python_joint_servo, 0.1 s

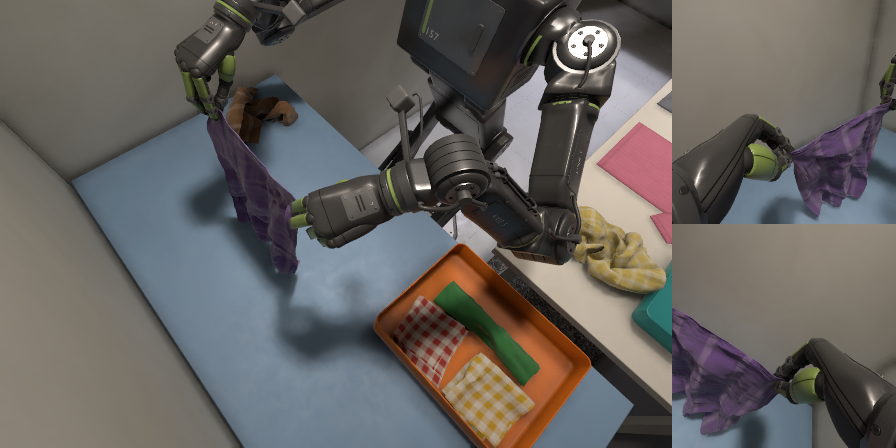R joints 65 21 -33 103 32 -96 37, 587 -114 363, 26 11 -96, 96 9 27, 0, tips 16 39 125, 24 50 126, 8 48 126, -10 43 56, -22 42 51. L joints 59 34 -28 100 58 -75 38, 586 134 355, 16 -50 -85, -96 13 -26, 0, tips 16 -45 122, 24 -56 126, 6 -51 123, -10 -43 56, -22 -42 51. Torso joints 440. Base. Camera 745 349 830, -34 -32 -88, -76 65 5
right.servo_j([1.138, 0.372, -0.576, 1.797, 0.556, -1.682, 0.641])
right.gripper.move(0.000)
right.move_thumb(0.016, 0.039, 0.125)
right.move_index(0.024, 0.050, 0.126)
right.move_middle(0.008, 0.048, 0.126)
right.move_ring(-0.010, 0.043, 0.056)
right.move_little(-0.022, 0.042, 0.051)
left.servo_j([1.024, 0.591, -0.483, 1.748, 1.015, -1.314, 0.655])
left.gripper.move(0.000)
left.move_thumb(0.016, -0.045, 0.122)
left.move_index(0.024, -0.056, 0.126)
left.move_middle(0.006, -0.051, 0.123)
left.move_ring(-0.010, -0.043, 0.056)
left.move_little(-0.022, -0.042, 0.051)
torso.move(0.440)
base.move(0.000, 0.000, 0.000)

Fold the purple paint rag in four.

right.servo_j([1.138, 0.372, -0.575, 1.790, 0.557, -1.678, 0.638])
right.move_thumb(0.018, 0.062, 0.116)
right.move_index(0.020, 0.038, 0.120)
right.move_middle(0.005, 0.037, 0.119)
right.move_little(-0.021, 0.042, 0.051)
left.servo_j([1.027, 0.590, -0.483, 1.736, 1.019, -1.312, 0.643])
left.move_thumb(0.017, -0.058, 0.117)
left.move_index(0.021, -0.046, 0.121)
left.move_middle(0.005, -0.047, 0.121)
left.move_ring(-0.010, -0.044, 0.055)
left.move_little(-0.021, -0.041, 0.052)
